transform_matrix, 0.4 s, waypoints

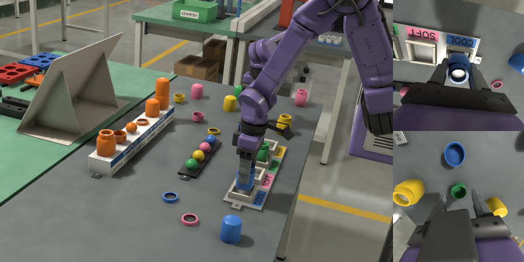R 465 -258 60, 0 0 -100, 100 1 0, 61. L 365 236 72, 0 0 -100, 1 100 0, 49. Base. Camera 176 1299 682, 27 -86 -42, -94 -34 9
right matrix: -0.010 1.000 -0.001 0.465 1.000 0.010 0.002 -0.258 0.002 -0.001 -1.000 0.060; gripper: 0.061
left matrix: -1.000 0.011 -0.004 0.365 0.011 1.000 -0.001 0.236 0.004 -0.001 -1.000 0.072; gripper: 0.049
base: 0.000 0.000 0.000

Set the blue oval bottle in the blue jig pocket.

right matrix: -0.010 1.000 -0.002 0.465 1.000 0.010 0.002 -0.258 0.002 -0.002 -1.000 0.023
left matrix: -1.000 0.022 -0.003 0.365 0.022 1.000 0.000 0.236 0.003 0.000 -1.000 0.047; gripper: 0.044
base: 0.000 0.000 0.001
